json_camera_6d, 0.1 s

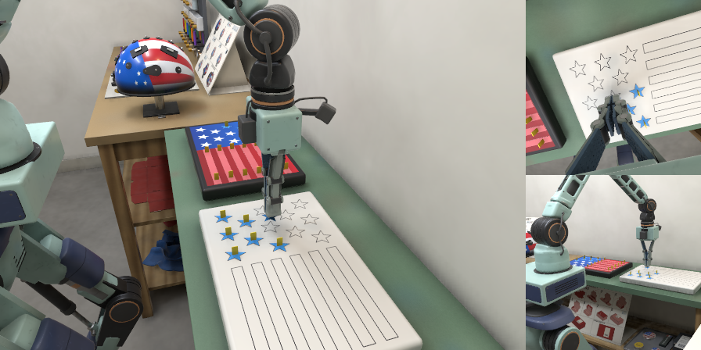R 16 51 634, 1 87 50, 28 48 -83, 0. Base. Camera 442, -1 -87 -50
{"arm": {"position": [0.016, 0.051, 0.634], "rotation": [0.960, -0.149, 0.236, 0.279, 0.478, -0.833], "gripper": 0.000}, "base": [0.000, 0.000, 0.000]}

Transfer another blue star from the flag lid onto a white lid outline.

{"arm": {"position": [0.017, 0.059, 0.638], "rotation": [0.960, -0.149, 0.236, 0.278, 0.479, -0.833], "gripper": 0.000}, "base": [0.000, 0.000, 0.000]}
